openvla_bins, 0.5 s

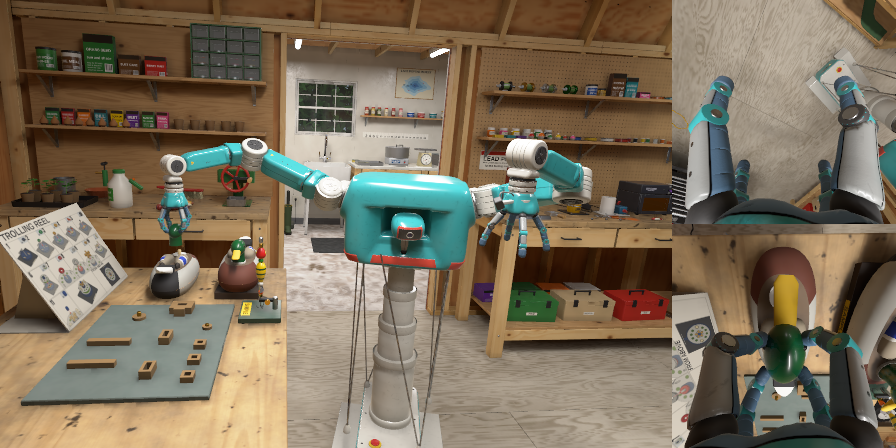R -545 15 1485, -4 97 22, 78 17 -61, 47, tips 0 -30 122, 31 0 123, 0 30 122, -30 0 123. L 427 48 1049, -4 97 22, -99 -7 13, 126, tips 0 73 123, 73 0 123, 0 -73 123, -73 0 123. Base. Camera 569, 4 -97 -23

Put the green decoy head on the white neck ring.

123 128 163 127 124 128 66 128 128 128 128 128 128 129 128 128 128 128 128 128 128 128 128 128 128 255 128 128 128 128 128 128 128 128 128 128 128 128 128 128 128
